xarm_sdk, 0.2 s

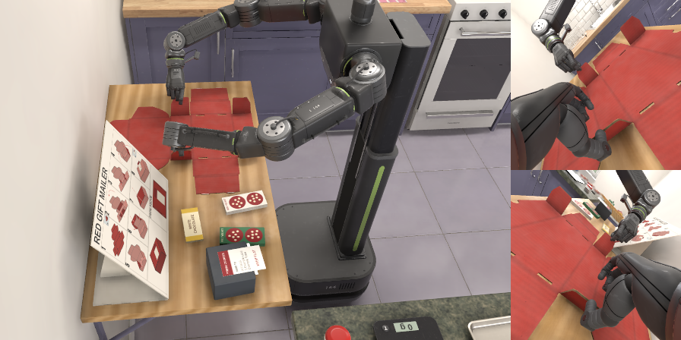R 597 -117 66, 0 13 -99, 0 99 13, 23, tips 13 15 89, 13 65 91, 5 36 63, -8 34 56, -18 33 50. L 598 116 65, 1 -13 -99, 0 99 -13, 23, tips 13 -15 89, 13 -65 91, 5 -37 62, -8 -34 56, -18 -32 50. Base. Camera 565 1305 1200, -12 -68 -72, -99 12 5
right.set_servo_cartesian([596.9, -117.0, 65.7, 172.4, 0.2, 179.8])
right.set_gripper_position(241)
right.move_thumb(12.9, 15.4, 89.2)
right.move_index(13.2, 65.3, 91.5)
right.move_middle(5.2, 36.5, 62.8)
right.move_ring(-8.3, 33.7, 56.0)
right.move_little(-18.2, 33.3, 49.6)
left.set_servo_cartesian([598.4, 116.0, 65.5, -172.3, 0.3, 179.8])
left.set_gripper_position(242)
left.move_thumb(13.0, -15.3, 89.1)
left.move_index(13.3, -65.2, 91.2)
left.move_middle(5.0, -36.6, 62.4)
left.move_ring(-8.4, -33.6, 55.6)
left.move_little(-18.2, -32.2, 50.0)
base.move(0.0, 0.0, 0.0)

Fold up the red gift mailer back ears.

right.set_servo_cartesian([597.8, -86.0, 66.7, 172.1, 0.1, 179.9])
right.set_gripper_position(238)
right.move_thumb(13.3, 15.2, 89.0)
right.move_index(13.1, 64.7, 91.4)
right.move_middle(5.5, 36.5, 62.8)
right.move_ring(-7.6, 33.8, 55.5)
right.move_little(-18.1, 33.3, 49.5)
left.set_servo_cartesian([598.4, 84.8, 66.5, -171.9, 0.2, 179.8])
left.set_gripper_position(240)
left.move_thumb(14.5, -15.8, 89.0)
left.move_index(13.3, -66.0, 91.2)
left.move_middle(5.0, -36.3, 62.6)
left.move_ring(-8.4, -33.7, 55.7)
left.move_little(-18.0, -32.2, 49.9)
base.move(0.0, -0.1, 0.0)
